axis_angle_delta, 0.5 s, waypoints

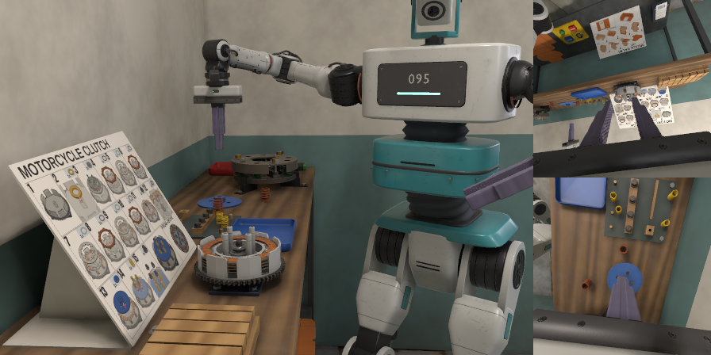R 236 -542 1005, 0 -1 -100, 53 -85 1, 0. L 415 215 998, 33 -80 -50, 92 38 0, 40. Base. Camera 1229 463 1196, -75 -63 -20, -64 77 -2

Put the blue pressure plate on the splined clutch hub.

right position: -3.5 -4.3 -9.3; rotation: 0.00 0.01 1.00 24.5; gripper: 4.0
left position: 0.0 0.0 0.0
base: 0.0 0.0 0.0
